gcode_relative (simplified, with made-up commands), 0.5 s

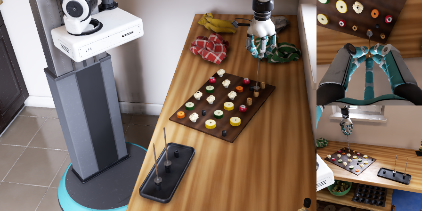R 569 473 1030, 1 0 -100, 35 94 0, 16, tips 0 -17 147, 15 -5 147, 10 13 147, -9 13 146, -15 -5 147. Base. Camera 1431 -606 1797, -67 45 -59, 61 79 -8

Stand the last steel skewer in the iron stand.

G91 G1 X-0.3 Y0.2 Z-75.8 A-0.4 B0.7 C0.5 S16.4
